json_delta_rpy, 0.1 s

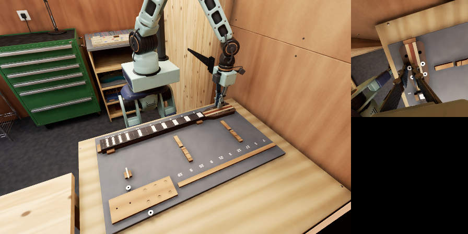R 341 259 57, 0 0 -100, 100 -6 0, 13. Base. Camera 879 -261 561, -69 35 -64, 46 89 -1

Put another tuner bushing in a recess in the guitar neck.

{"arm": {"position": {"x": 0.1, "y": 0.0, "z": -1.5}, "grip": 0.00}}
